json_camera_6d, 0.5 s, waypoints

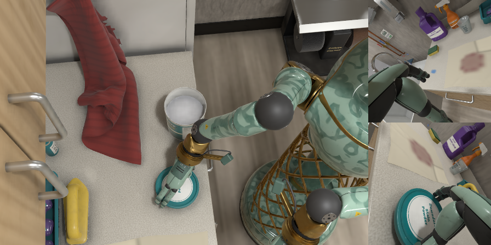R -19 160 1196, -7 37 93, -63 71 -33, 81, tips 13 -22 96, 18 100 98, 3 98 101. L 155 266 909, 0 39 92, 63 -72 31, 81, tips 13 10 103, 18 -89 104, 3 -89 105. Camera 2086, 1 -39 -92
{"right": {"position": [-0.019, 0.160, 1.196], "rotation": [0.776, 0.604, -0.181, -0.626, 0.707, -0.329], "gripper": 0.081, "thumb": [0.013, -0.022, 0.096], "index": [0.018, 0.100, 0.098], "middle": [0.003, 0.098, 0.101]}, "left": {"position": [0.155, 0.266, 0.909], "rotation": [-0.780, -0.578, 0.240, 0.626, -0.718, 0.305], "gripper": 0.081, "thumb": [0.013, 0.010, 0.103], "index": [0.018, -0.089, 0.104], "middle": [0.003, -0.089, 0.105]}}

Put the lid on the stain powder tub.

{"right": {"position": [-0.015, 0.101, 1.114], "rotation": [0.778, 0.597, -0.198, -0.626, 0.705, -0.333], "gripper": 0.081, "thumb": [0.012, -0.020, 0.097], "index": [0.018, 0.097, 0.099], "middle": [0.003, 0.093, 0.103]}, "left": {"position": [0.156, 0.265, 0.909], "rotation": [-0.780, -0.577, 0.241, 0.626, -0.718, 0.305], "gripper": 0.081, "thumb": [0.013, 0.010, 0.103], "index": [0.018, -0.089, 0.104], "middle": [0.003, -0.089, 0.105]}}
